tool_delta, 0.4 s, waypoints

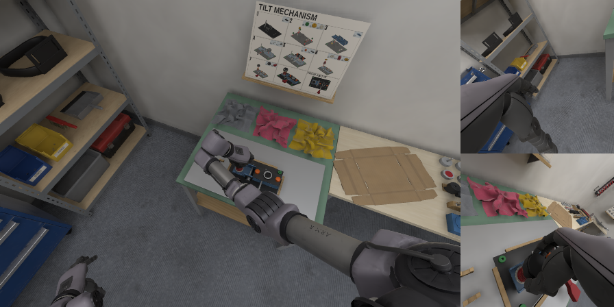R 42 798 422, -1 100 -1, 99 1 17, 50, tips 15 15 124, 23 79 125, 5 80 125, -12 43 55, -28 40 50. L -448 779 -22, 0 100 0, 58 0 -81, 96, tips 15 12 123, 26 -105 124, 5 -106 125, -16 -106 122, -40 -102 103. Base. Head -36 60. Camera 1668, 0 87 50, 100 0 0

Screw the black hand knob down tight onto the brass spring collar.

R497499501499500395513t500493500i501506500m500506500r500500507l501498507 L500501500 B500500500 E500500
